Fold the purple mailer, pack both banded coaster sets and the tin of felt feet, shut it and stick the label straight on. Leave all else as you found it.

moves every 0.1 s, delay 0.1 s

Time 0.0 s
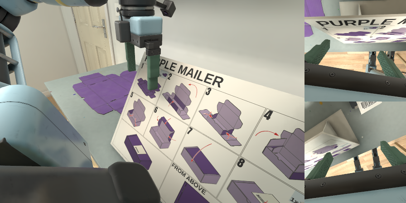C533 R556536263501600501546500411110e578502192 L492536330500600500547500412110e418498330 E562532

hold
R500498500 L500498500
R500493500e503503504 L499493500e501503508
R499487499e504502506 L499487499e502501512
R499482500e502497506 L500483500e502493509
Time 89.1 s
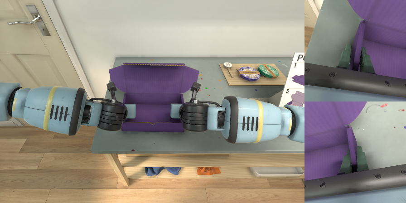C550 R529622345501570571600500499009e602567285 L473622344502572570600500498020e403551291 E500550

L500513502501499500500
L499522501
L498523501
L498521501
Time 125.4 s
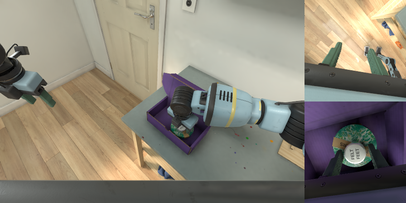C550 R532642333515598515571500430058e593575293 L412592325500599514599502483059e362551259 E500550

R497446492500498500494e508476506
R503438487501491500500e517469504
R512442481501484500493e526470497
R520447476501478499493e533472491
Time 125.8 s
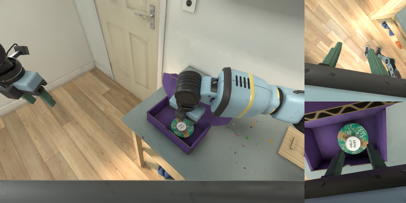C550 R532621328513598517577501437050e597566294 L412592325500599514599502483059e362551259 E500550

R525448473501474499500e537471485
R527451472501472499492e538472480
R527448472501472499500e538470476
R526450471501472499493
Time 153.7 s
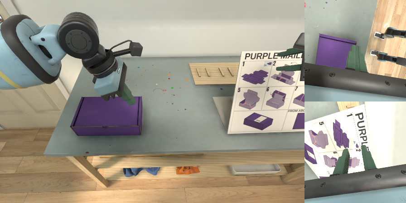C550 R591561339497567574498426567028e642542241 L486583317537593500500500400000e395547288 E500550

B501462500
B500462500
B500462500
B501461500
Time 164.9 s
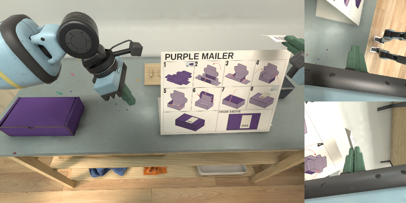C550 R591549346498508600500400508000e646551233 L486583317537593500500500400000e397547288 E500550

B500538500
B500539500
B499540501
B499539501
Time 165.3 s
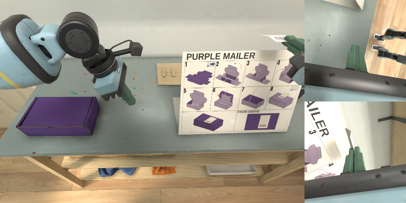C550 R591549346498508600500400508000e646551233 L486583317537593500500500400000e397547288 E500550

B499540500
B499540500
B499539500
B500539501
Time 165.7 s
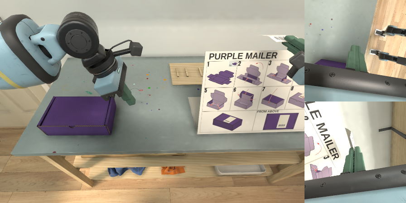C550 R591549346498508600500400508000e646552233 L486583317537593500500500400000e397547288 E500550

B500539501
B499539500
B499537500
B499537500
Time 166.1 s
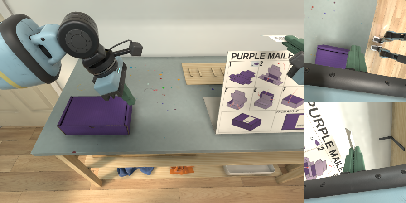C550 R591549346498508600500400508000e646551233 L486583317537593500500500400000e397547287 E500550

B499536501
B499535501
B500534500
B500533500
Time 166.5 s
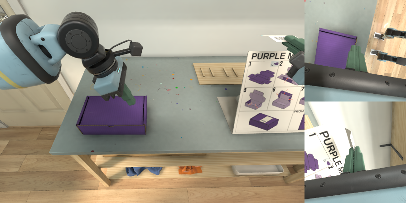C550 R591549346498508600500400508000e646552233 L486583317537593500500500400000e397547288 E500550

B499531500
B499530501
B500528501
B500526500
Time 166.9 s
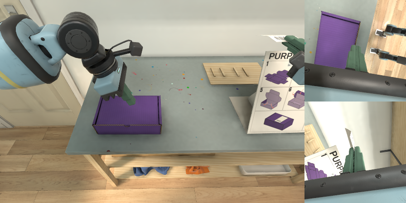C550 R591549346498508600500400508000e645552233 L486583317537593500500500400000e397547288 E500550

B499524500
B499522500
B500521500
B500519500
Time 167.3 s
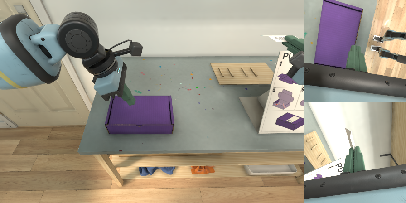C550 R591549346498508600500400508000e645552234 L486583317537593500500500400000e396547288 E500550

B500517500
B500514500
B499512500
B499510501
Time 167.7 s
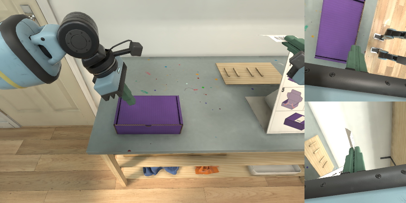C550 R591549346498508600500400508000e644552233 L486583317537593500500500400000e396547288 E500550

B500508501
B500505500
B500503500
hold
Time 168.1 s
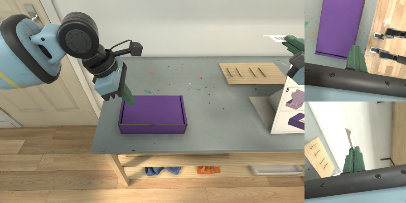C550 R591549346498508600500400508000e644551233 L486583317537593500500500400000e395547287 E500550

hold
hold
R478513495499500500500 L502509517
R455526489 L504518533
R447531488498501500500 L505523538500501500500
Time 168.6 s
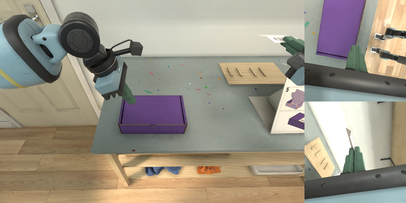C550 R587551345498509600500400509000e643554236 L486584321537593500500500400000e396548289 E500550

R447530488 L505522539
R447529487499501500500 L505522538
R447530486498501500500e464543530 L504520535
R448530487e461540527 L502513522
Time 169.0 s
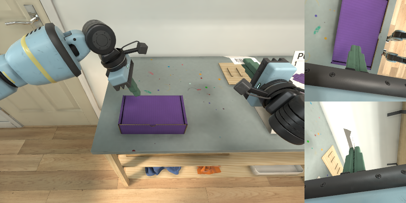C550 R564564339499511599500401511000e632574249 L489594337537593499499500400000e406552292 E500550

R447529488499500500500e457540523 L501505508
R447530487498500500500e453539518
R448529487498501500500e451534514
R448531487498501500500
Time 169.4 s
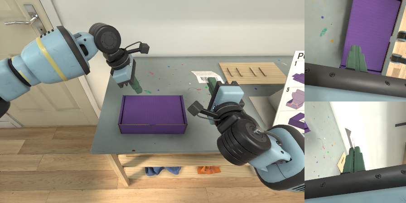C550 R544575334499513599500401513000e613591259 L489597343537593500499500400000e409553293 E500550

R447531488498500500500
R447531488498500500500
R450530488e454520501
R460533488499500500500e465515497
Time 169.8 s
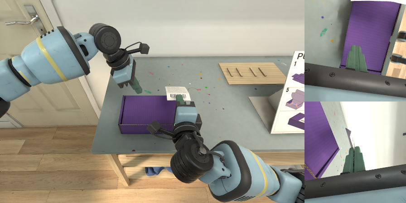C550 R520589328500516599500401516000e590604262 L489597343537593500500500400000e409554293 E500550

R471535490499500500500e476513492
R486531493499500500500e489509490
R496525494e499506491
R500514497
